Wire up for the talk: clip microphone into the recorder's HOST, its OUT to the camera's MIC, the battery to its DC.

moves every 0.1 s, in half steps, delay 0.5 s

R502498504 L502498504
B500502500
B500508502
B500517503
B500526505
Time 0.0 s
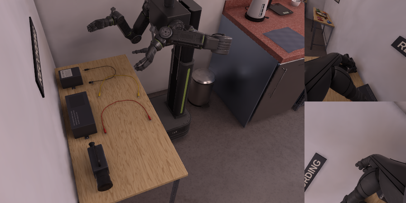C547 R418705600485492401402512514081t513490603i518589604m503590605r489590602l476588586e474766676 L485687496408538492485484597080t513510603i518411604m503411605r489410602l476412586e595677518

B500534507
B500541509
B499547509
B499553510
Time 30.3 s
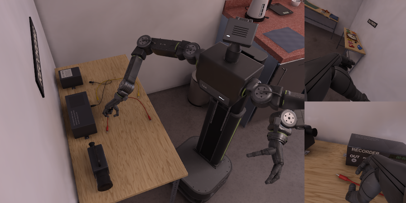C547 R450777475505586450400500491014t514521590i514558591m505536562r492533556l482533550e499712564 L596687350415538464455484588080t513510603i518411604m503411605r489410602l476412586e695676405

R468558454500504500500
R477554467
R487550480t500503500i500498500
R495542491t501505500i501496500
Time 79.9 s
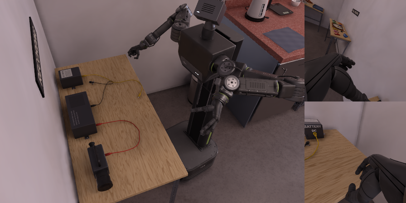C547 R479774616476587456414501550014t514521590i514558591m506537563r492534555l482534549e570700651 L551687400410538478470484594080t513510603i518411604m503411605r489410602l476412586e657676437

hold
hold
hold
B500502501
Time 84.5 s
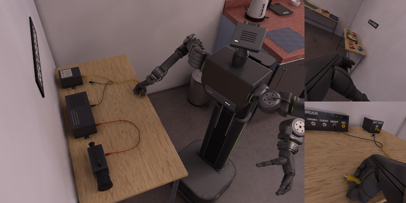C547 R488793536485587452404500529007t514525590i515552592m506537563r492534555l482533550e573723588 L602687340415538464455484588080t513510603i518411604m503411605r489410602l476412586e700676395

Rt501507496i502493495m500500497r500500497l500500498
Rt501508496l501500498
Rt501509496i501492496m500500497l501500498
Rr500500498l501500498
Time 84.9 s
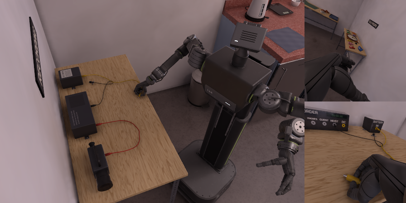C547 R488793536485587452404500529003t514527591i515548592m506537563r492534555l482533550e573723588 L602687340415538464455484588080t513510603i518411604m503411605r489410602l476412586e700676395

R501492502i501491496m500500497r500500498l500500498
R501480502r500500498l500500498
R498462501499504498500e504480507
R498444501499510494500t501509496m500500498r500500498l500500498
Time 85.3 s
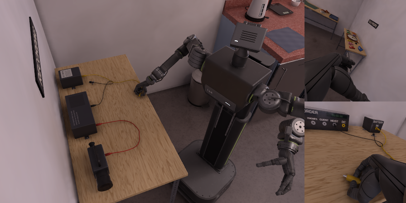C547 R488793536485587452404500529002t515527590i516547591m506537560r492534553l483533548e573723588 L602687340415538464455484588080t513510603i518411604m503411605r489410602l476412586e700676395

R479434495497522490500
R450436488494534485500
R412448477490544482500m500500498r500501498l500501499
R383464473488550479500e373526481
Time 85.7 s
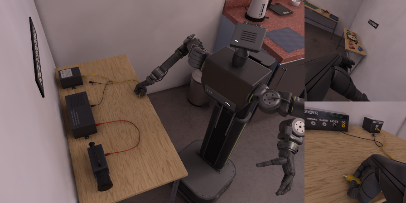C547 R488791536485587452404500529002t515527590i515547592m506537557r492534551l482533546e573721588 L602687340415538464455484588080t513510603i518411604m503411605r489410602l476412586e700676395

R362476468486554478500e348524469
R352486467484556479500e325486459
R351494465482556480500e310438449
R352500467481556483500e302392430
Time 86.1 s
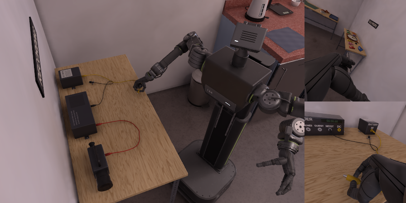C547 R484782535484586452409506541002t515527590i515547592m506537555r492534549l482533544e567719589 L602687340415538464455484588080t513510603i518411604m503411605r489410602l476412586e700677395

R357508471482554485500e310372408
R364516472482552487500e330382381
R376522470484546491500e358416370 Le500498500
R390528469485538493500e390458373
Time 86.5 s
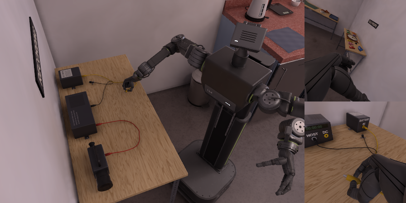C547 R462778530481584450427521565002t515527590i515547592m506537553r492535548l482534544e540719583 L601687340415538464455484588080t513510603i518411604m503411605r489410602l476412586e700676395

R409530468488530495500e419492389 Le501506497
R429528470491520496500e444514410
R452522479495512498500e466520439
R475516488497506499500
